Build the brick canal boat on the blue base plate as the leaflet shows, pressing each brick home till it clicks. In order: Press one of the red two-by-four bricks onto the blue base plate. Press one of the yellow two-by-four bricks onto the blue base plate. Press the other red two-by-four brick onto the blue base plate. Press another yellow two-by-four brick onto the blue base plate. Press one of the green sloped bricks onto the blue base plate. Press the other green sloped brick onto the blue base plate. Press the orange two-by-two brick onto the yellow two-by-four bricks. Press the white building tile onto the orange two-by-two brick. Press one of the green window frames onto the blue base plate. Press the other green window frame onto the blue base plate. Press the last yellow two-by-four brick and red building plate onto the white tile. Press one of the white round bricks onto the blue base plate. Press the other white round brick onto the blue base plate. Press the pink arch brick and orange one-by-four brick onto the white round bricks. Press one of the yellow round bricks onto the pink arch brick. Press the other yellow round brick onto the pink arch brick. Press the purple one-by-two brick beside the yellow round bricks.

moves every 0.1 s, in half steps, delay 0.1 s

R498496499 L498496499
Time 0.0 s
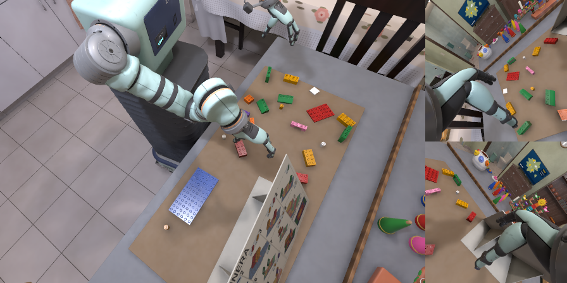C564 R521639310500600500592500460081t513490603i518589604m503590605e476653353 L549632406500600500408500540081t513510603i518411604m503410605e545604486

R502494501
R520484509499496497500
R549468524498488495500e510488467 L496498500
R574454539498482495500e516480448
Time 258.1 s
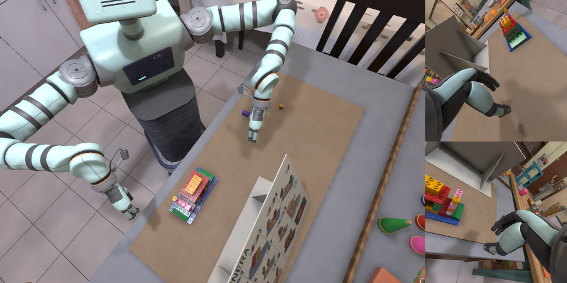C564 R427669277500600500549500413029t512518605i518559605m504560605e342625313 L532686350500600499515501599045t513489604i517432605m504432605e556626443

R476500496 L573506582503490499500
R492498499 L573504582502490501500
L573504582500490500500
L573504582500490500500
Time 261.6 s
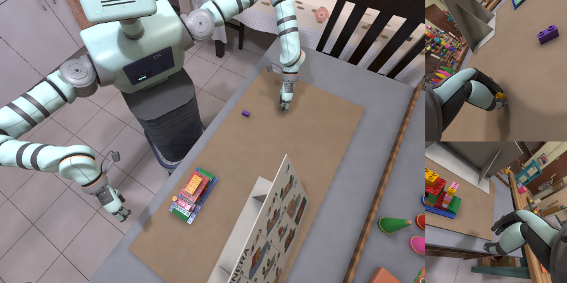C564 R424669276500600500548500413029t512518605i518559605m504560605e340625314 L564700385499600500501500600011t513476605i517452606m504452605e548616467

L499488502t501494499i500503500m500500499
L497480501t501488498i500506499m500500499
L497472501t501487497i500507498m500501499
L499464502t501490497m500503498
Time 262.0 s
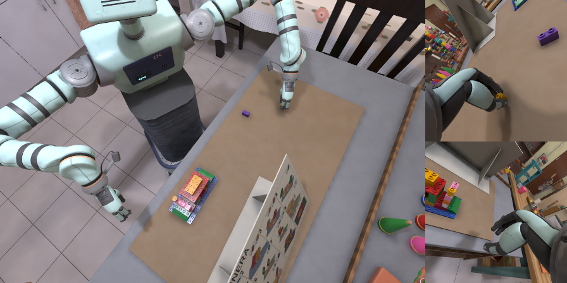C564 R424669276500600500548500413029t512518605i518559605m504560605e340625314 L564697385499600500501500600009t513474605i518452606m503452605e546615468

L499462502t501490497i499509497m500505498
L497474501
Li499508497m500504499
hold
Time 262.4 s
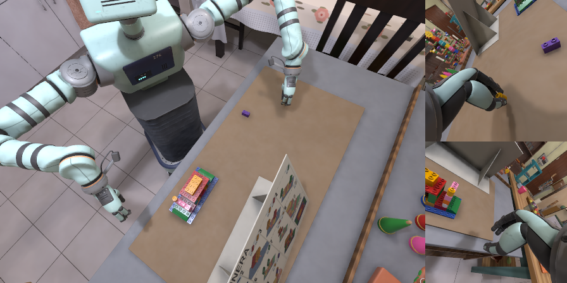C564 R424669276500600500548500413029t512518605i518559605m504560605e340625314 L564692385499600500501500600008t512474605i517453606m503453605e545613470

hold
L499496502t502490497i500507497
L499496502i500506498
hold
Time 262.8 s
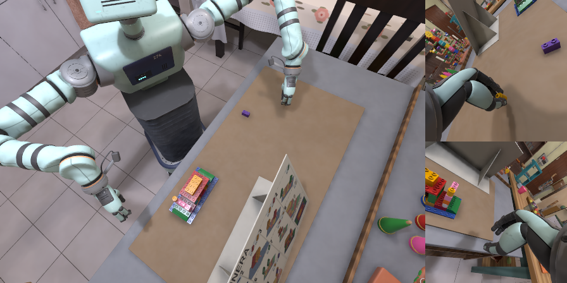C564 R424669276500600500548500413029t512518605i518559605m504560605e340625314 L564692385499600500501500600008t513474605i518453605m503453605e545613470

Lt501490497
Lt500490498i499507498m501503499
Lt499490497
hold
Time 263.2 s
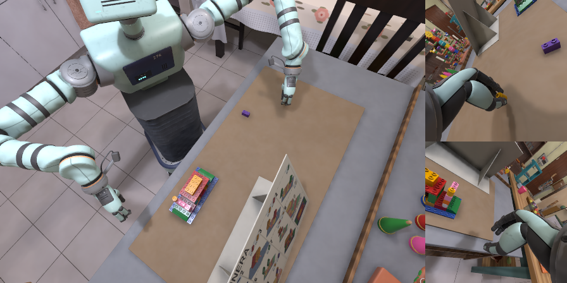C564 R424669276500600500548500413029t512518605i518559605m504560605e340625314 L564692385499600500501500600009t513474605i518452606m503453606e545613470

hold
hold
L483488484
L464480462500502500500
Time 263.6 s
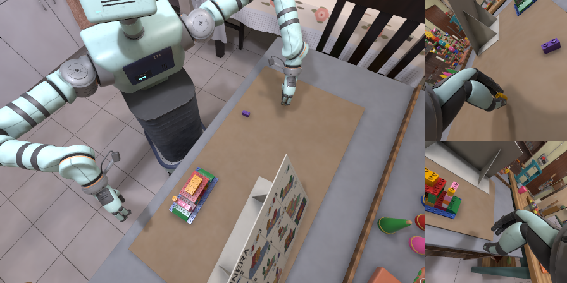C564 R424669276500600500548500413029t512518605i518559605m504560605e340625314 L564692385499600500501500600009t512474605i518453606m504453606e545613470

L449478443500504500500
L437478431498506499500
L433478425498506499500
L431480424497506501500e528524440
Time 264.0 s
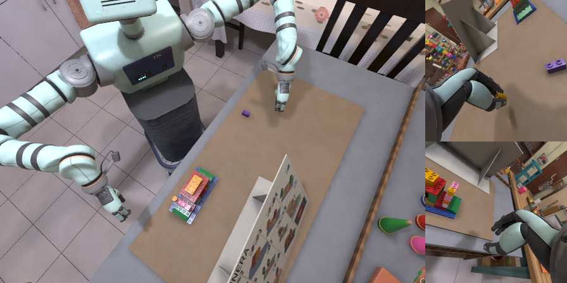C564 R424669276500600500548500413029t512518605i518559605m504560605e340625314 L552687372500600500504500600009t512474605i518453606m504453606e550618462

L431480424497506501500e527524429
L431480424499506502500
L430482426499506502500
L433482425497506501500
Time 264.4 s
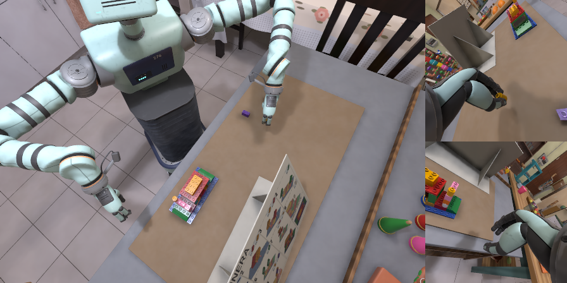C564 R424669276500600500548500413029t512518605i518559605m504560605e340625314 L537684354499600500509501600009t512474605i518453606m504453606e555623446

L433482425497504501500
L431482424497506501500
L430482426499506502500
L432484426499506502500
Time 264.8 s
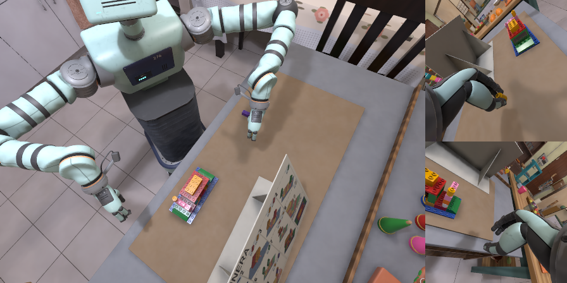C564 R424669276500600500548500413029t512518605i518559605m504560605e339625314 L524681339498600499513501599009t512474605i518453606m504453606e557627431

L433484425498506499500
L433482425498506499500e472502405
L432482426497506501500
L432482426497506501500
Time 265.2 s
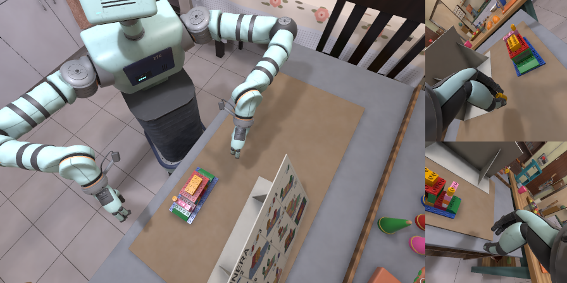C564 R424669276500600500548500413029t512518605i518559605m504560605e339625315 L509678322498600499517501599009t512474605i518453606m504453606e552629409

L433482425497506501500
L434484425497506501500
L434484425497506501500
L434482425497506501500
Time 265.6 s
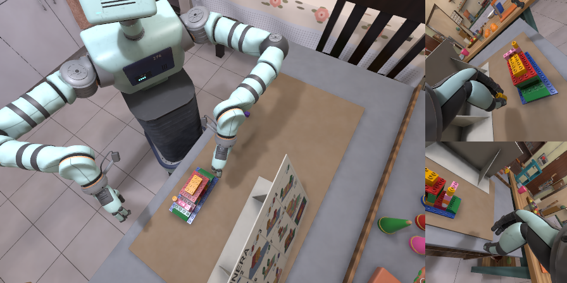C564 R424669276500600500548500413029t512518605i518559605m504560605e339625315 L492674303497600499522502597009t512474605i518453606m504453606e538629386

L434482425496504500500
L434484425496504500500
L434488425497506501500
L440496432497506501500
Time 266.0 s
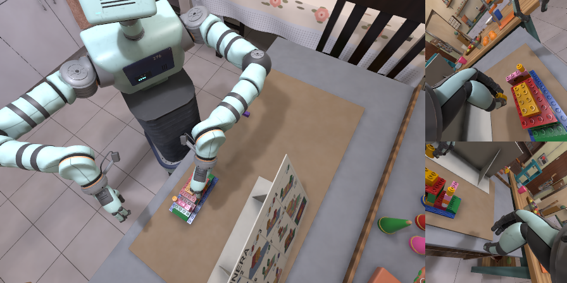C564 R424669276500600500548500413029t512518605i518559605m504560605e339625315 L477672286497600498526502596009t512474605i518453606m504453606e520630371

L459512454
L481528479497502501500
L498520495
hold
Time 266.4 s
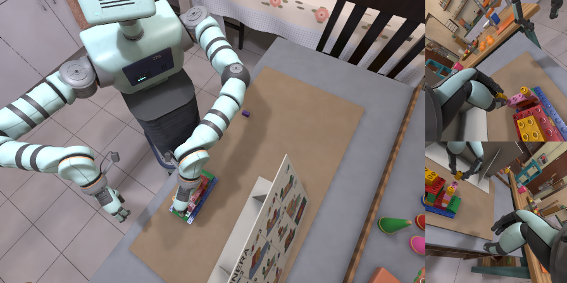C564 R424669276500600500548500413029t512518605i518559605m504560605e340625314 L469676277496600499529502596009t512474605i518453606m504453606e511634366

R500496504
hold
hold
hold
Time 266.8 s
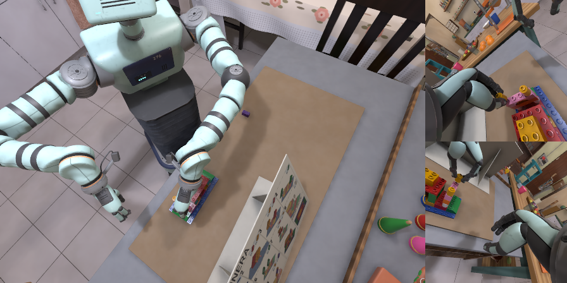C564 R424669276500600500548500413029t512518605i518559605m504560605e339625315 L469676277496600498529503596009t512474605i518453606m504453606e511634366

L502498505
L504498506
hold
hold
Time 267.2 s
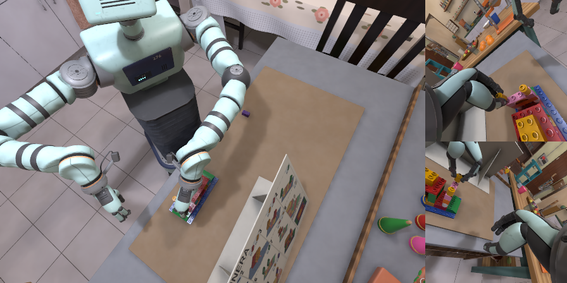C564 R424669276500600500548500413029t512518605i518559605m504560605e339625315 L469676277496600498529503596009t512474605i518453606m504453606e512634366

hold
L500502504497500501500
L500508504497500503500
L502510505
L502508505
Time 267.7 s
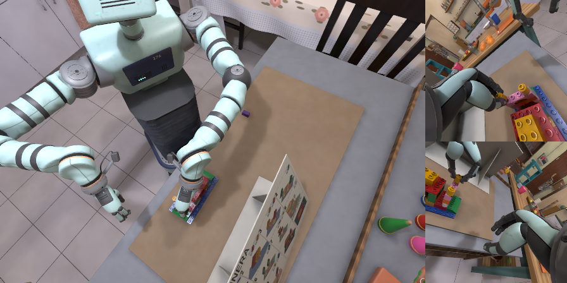C564 R424669276500600500548500413029t512518605i518559605m504560605e339625315 L469677277495600496529505596009t512474605i518453606m504453606e513635367

L500504504
hold
hold
L501500503
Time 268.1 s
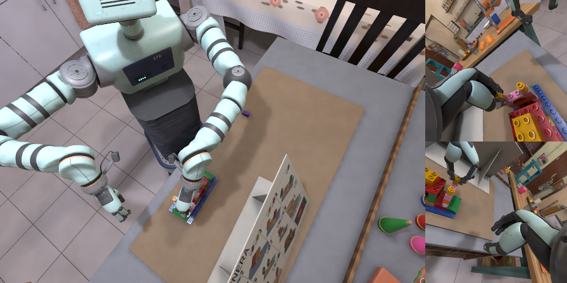C564 R424669276500600500548500413029t512518605i518559605m504560605e339625315 L470679277495600496529505596009t512474605i518453606m504453606e513636367

L501502503
L500504504e496500498
L500506504
hold
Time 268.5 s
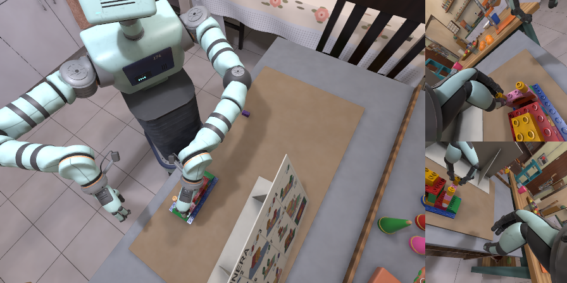C564 R424669276500600500548500413029t512518605i518559605m504560605e339625315 L470679277495600496529505596009t512474604i518453606m504453606e513635367

hold
L501500503t502492498i500505498m500503499
L501498503t501497500i500502500m500501500
L500496504t500501500i500499500m500499500
Li500499500m500498500
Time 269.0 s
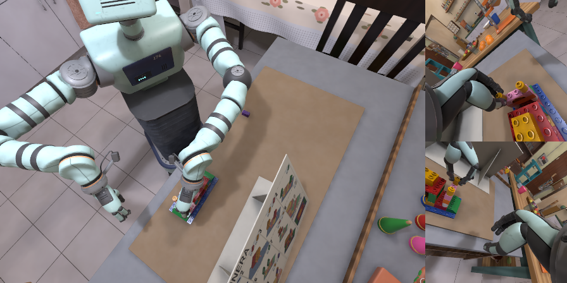C564 R424669276500600500548500413029t512518605i518559605m504560605e339625315 L470679277495600496529505596010t512475605i518452606m504452606e513635367

Lt500502500i500498500m500498500
L500494504t500502500i500497500m500497500
L500488504t500505500i499493500m500493500
L500480504t500508499i500489499m500489499
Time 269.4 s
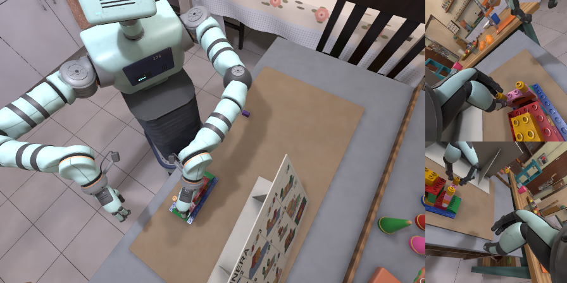C564 R424669276500600500548500413029t512518605i518559605m504560605e339625315 L470679277495600496529505596017t512478605i518448606m504448606e513635367

L501472503t501505499i500491499
L501466503t501501500m500495500
L500476504m500499500
hold
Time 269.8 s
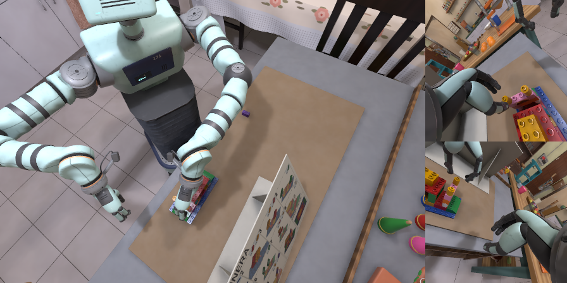C564 R424669276500600500548500413029t512518605i518559605m504560605e339625315 L470674277495600496529505596030t512482604i518440605m504440605e513632367

hold
L501496503i500501500
L501494507t500502500i500498500m500497500
L512488527498502499500t500508500i500492500m500492500
L526482551500504500500m500492500
L540484574500504500500
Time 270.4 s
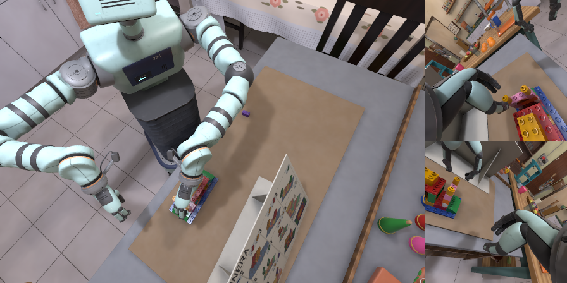C564 R424669276500600500548500413029t512518605i518559605m504560605e339625315 L471672281496600496530505595038t512486605i518435605m503435605e519631370

L548492591501506498500
L552500599503506499500
L553506598504506500500e573496572
L551512597504508500500e566498575
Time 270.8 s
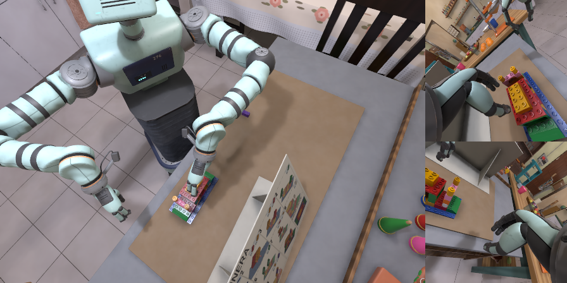C564 R424669276500600500548500413029t512518605i518559605m504560605e339625315 L482671299496600496533505594045t512489605i518432605m503432605e537629385

L551516597503508499500
L553518598503508499500
L553520598503508499500
L551522597503506499500
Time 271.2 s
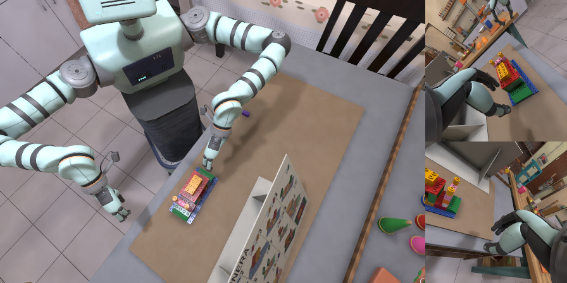C564 R424669276500600500548500413029t512518605i518559605m504560605e339624315 L492675317497600497538504592045t512489605i518432605m503432605e548630399

L550522596503506499500
L550522594503508497500
L552524595505508498500
L551522597503506499500
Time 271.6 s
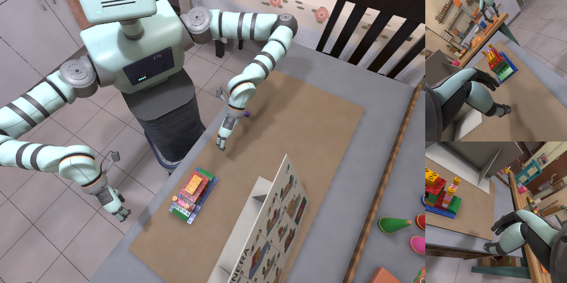C564 R424669276500600500548500413029t512518605i518559605m504560605e339625315 L505681340498600498543503590045t512489605i518432605m503432605e556630427

L550522596503506499500
L550520596503508499500
L550518596503508499500
L550518596503506497500
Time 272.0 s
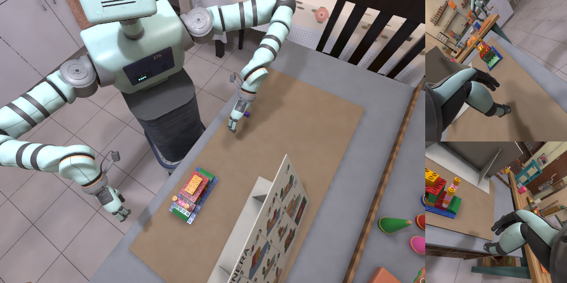C564 R424669276500600500548500413029t512518605i518559605m504560605e339625315 L516686361499600499548502588045t512489605i518432605m503432605e555624451

L546520590503506497500
L532526566
L520532539500504500500
L510522517
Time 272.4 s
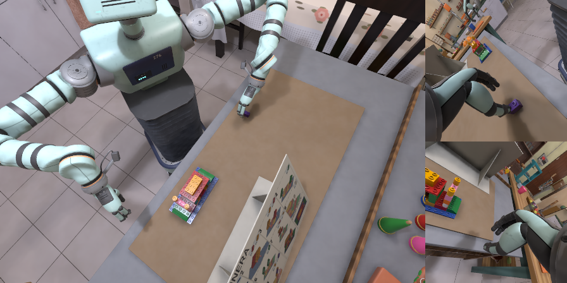C564 R424669276500600500548500413029t512518605i518559605m504560605e339625315 L524691377500600500551501586045t512489605i518432605m503432605e550619462

hold
hold
hold
hold
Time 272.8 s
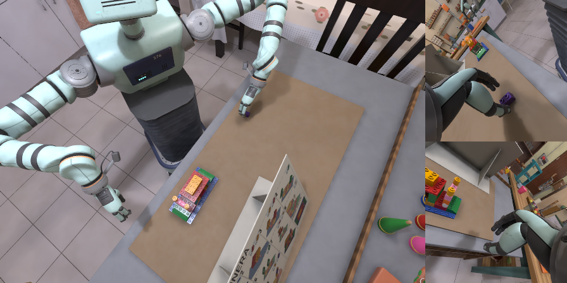C564 R424669276500600500548500413029t512518605i518559605m504560605e339625315 L525694379500600500552501585045t512489605i518432605m503432605e550619463

hold
hold
L497498501
hold
L497496501
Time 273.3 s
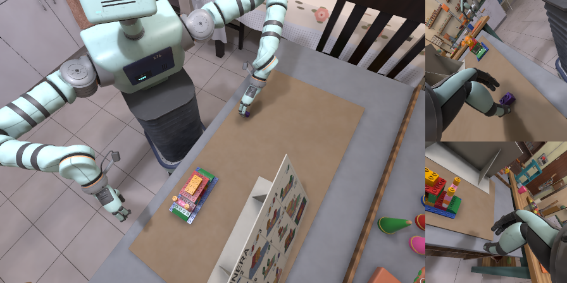C564 R424669276500600500548500413029t512518605i518559605m504560605e339625315 L525694379500600500552500585045t512489605i518432605m503432605e550619463

hold
hold
L500510500501498498500t500493500i500505500m500505500
L503522499503496499500
L502526501i500505500m500505500
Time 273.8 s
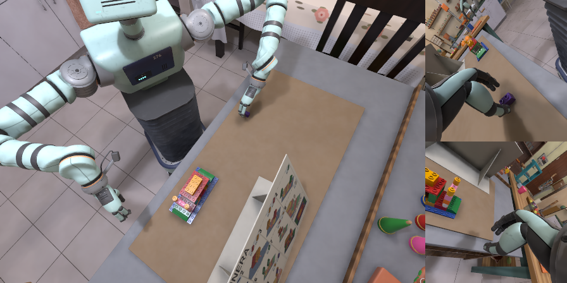C564 R424669276500600500548500413029t512518605i518559605m504560605e339625315 L525695378500600500551500586040t512486605i518434605m504434605e551620462

L499526502t500495500i500505500m500505500
L499514502t500496500i500505500m500505500
L499502502t500496500i500505500m500505500
Lt500496500i500505500m500505500
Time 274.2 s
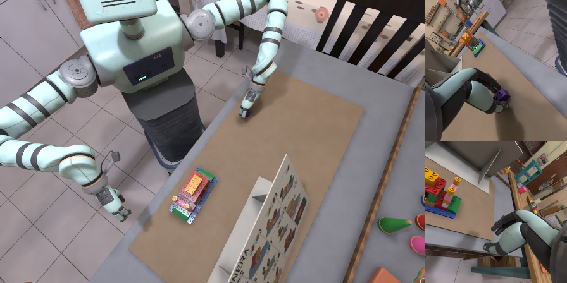C564 R424669276500600500548500413029t512518605i518559605m504560605e339625315 L525700378500600501551499586027t513481605i518440605m504440605e552622461

Lt500495500i500505500m500505500
Lt500495500i500505500m500505500
Lt500495500i500505500m500505500
Lt500495500i500505500m500505500
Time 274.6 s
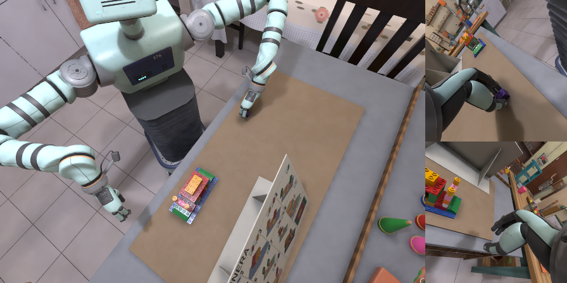C564 R424669276500600500548500413029t512518605i518559605m504560605e339625315 L525700378500600501551499586016t513475605i518446605m504446605e552622461

Lt500495500i500505500m500506500
L499492502t500496499i500503499m500502499
L499488502t501488496i500506497m500503498
L499480502t502481493i499510496m500505497
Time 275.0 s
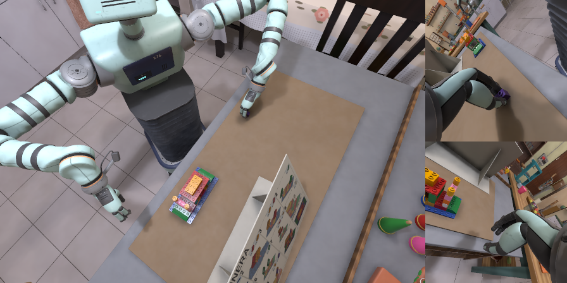C564 R424669276500600500548500413029t512518605i518559605m504560605e339625315 L525700378500600501551499586012t513474605i518449606m503449606e552622461

L499472502t502480492i499511496m500506497
L497466501i499513496m500507497
L497462501
L499474502t501482493i499514495m501508497
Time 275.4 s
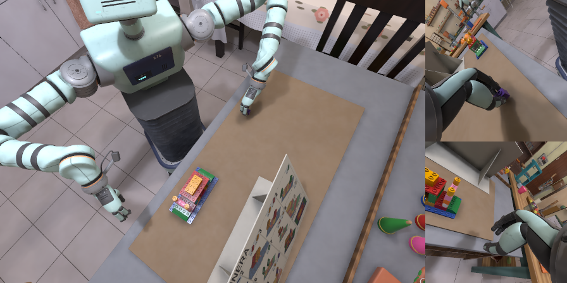C564 R424669276500600500548500413029t512518605i518559605m504560605e339625315 L525694378500600501551499586010t513471604i518449606m503449605e550618463

hold
hold
hold
Lt503482493i500510496m500507497
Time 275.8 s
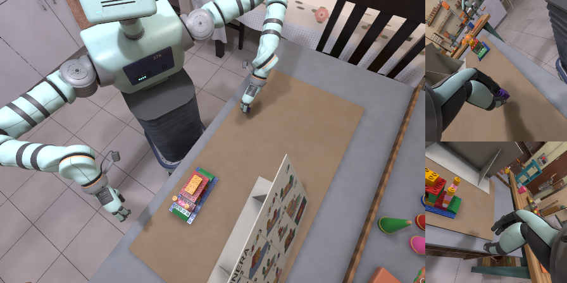C564 R424669276500600500548500413029t512518605i518559605m504560605e339625315 L525692378500600501551499586010t513472604i517449606m504449605e550618463

hold
Lt502482493
Li500511496
Lt500482493
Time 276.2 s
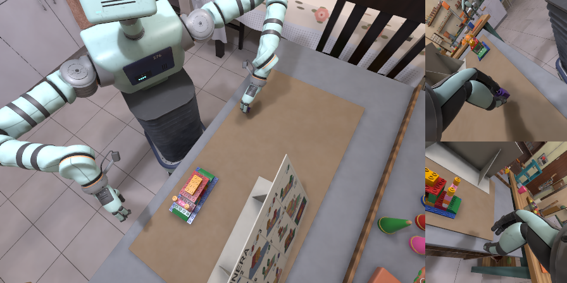C564 R424669276500600500548500413029t512518605i518559605m504560605e339625315 L525692378500600501551499586010t514471604i517448605m504449605e550618463

Lt499482493
hold
hold
hold
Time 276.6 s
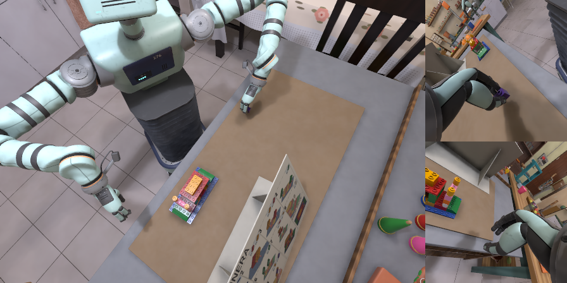C564 R424669276500600500548500413029t512518605i518559605m504560605e339625315 L525692378500600501551499586010t513471604i517448605m504449606e550618463

L485484478
L471472452498502499500
L458468431e528530436
L448468418e529532410
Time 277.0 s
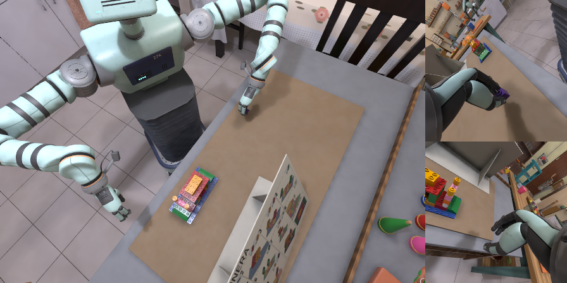C564 R424669276500600500548500413029t512518605i518559605m504560605e340625314 L521688371500600500551499586010t513471604i517448605m504449606e553622455

L443470412499502502500
L441472411497502501500
L441474411497502501500
L441476411497502501500
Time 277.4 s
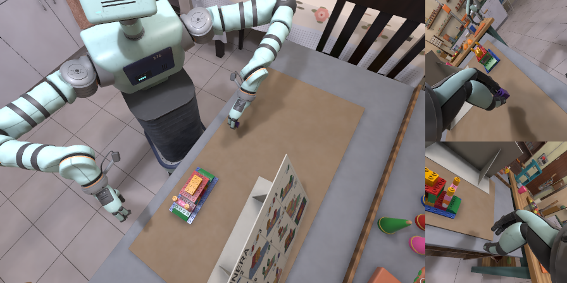C564 R424669276500600500548500413029t512518605i518559605m504560605e339625314 L510683354500600500552500585010t513471604i517448605m504449606e557628437

L441478411497502501500
L441478411496502500500
L441480411496502500500
L440480413497502501500
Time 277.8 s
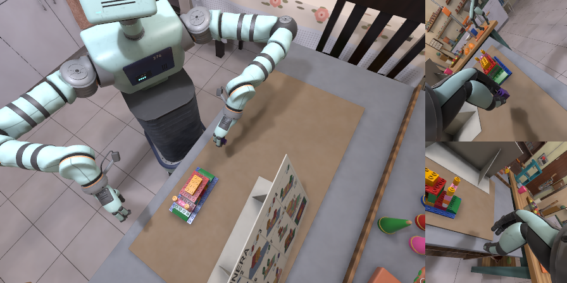C564 R424669276500600500548500413029t512518605i518559605m504560605e339625315 L496678331500600499554501584010t513471604i517448605m504449606e551631407

L441480411497502501500
L441480411
L441480411496502500500
L443478412
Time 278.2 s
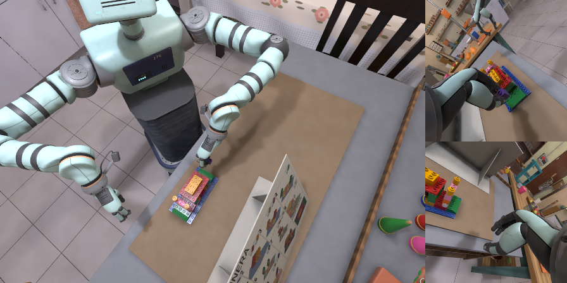C564 R424669276500600500548500413029t512518605i518559605m504560605e339625315 L482674311500600499555501583010t513471604i517448605m504449606e539631387

L444478410497502501500e422496424
L444478410497502503500
L446480409495502502500
L450484415
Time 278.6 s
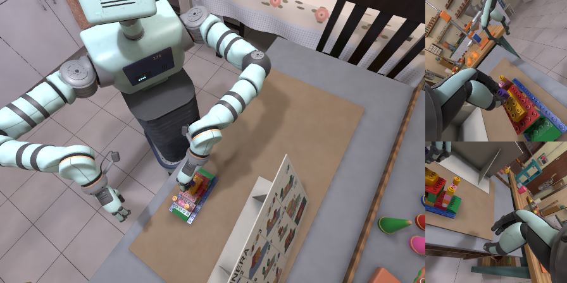C564 R424669276500600500548500413029t512518605i518559605m504560605e339625315 L469670290499600498557502582010t513471604i517448605m504449606e520631370

L467504442
L484524471
L498520490
L503506499497500501500
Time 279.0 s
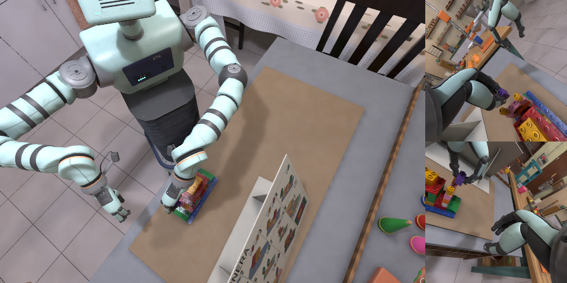C564 R424669276500600500548500413029t512518605i518559605m504560605e339625315 L462672279499600497557503582010t513471604i517448605m504449606e509633365

hold
hold
hold
hold
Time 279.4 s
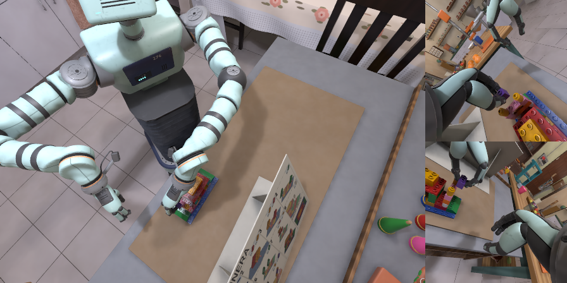C564 R424669276500600500548500413029t512518605i518559605m504560605e339625315 L462672279498600496557504582010t513471604i517448605m504449606e509634365

L502496505
L504496506
hold
hold
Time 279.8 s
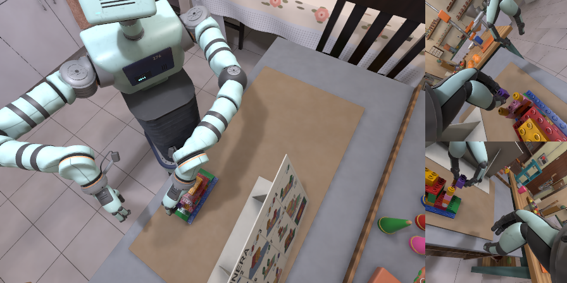C564 R424669276500600500548500413029t512518605i518559605m504560605e339625315 L463673279498600496557504582010t513471604i517448605m504449606e509634365

hold
L501504503
L501512503500498500500
L500518504
R501496503 L501520507
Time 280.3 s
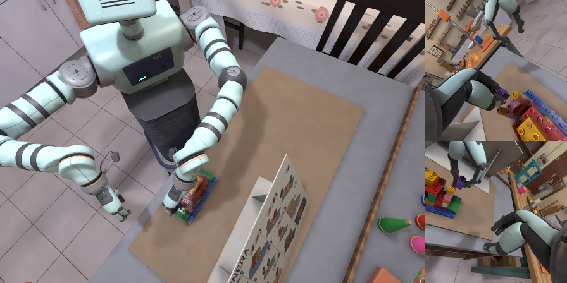C564 R424669276500600500548500413029t512518605i518559605m504560605e339625315 L463675279499600496556504582010t513471604i517448605m504449606e509635365

L504514511
L509504515
L509498515
L505498513
